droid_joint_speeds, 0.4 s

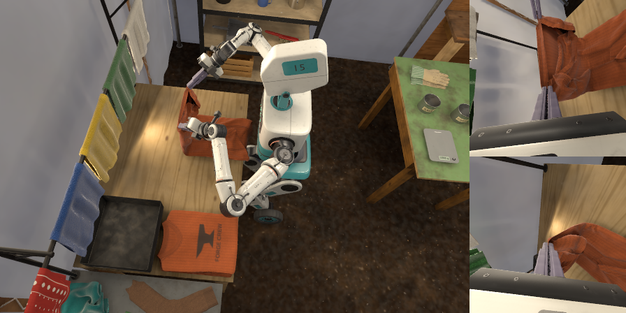R joints 89 59 -62 128 74 -70 -30, 504 -136 1069, 67 41 -61, -67 0 -74, 2. L joints 99 55 -74 127 -108 68 -23, 505 107 1069, 68 -41 -62, -67 0 -74, 3. Torso joints 283. Base. Camera 264 866 2304, -1 -46 -89, -99 -9 6

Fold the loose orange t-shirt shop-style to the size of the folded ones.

[0.09, 0.08, 0.10, 0.22, -0.01, -0.06, 0.12, 1.00, 0.16, 0.08, 0.03, 0.23, -0.02, 0.05, 0.15, 1.00, -0.002, 0.000, 0.000, 0.000]
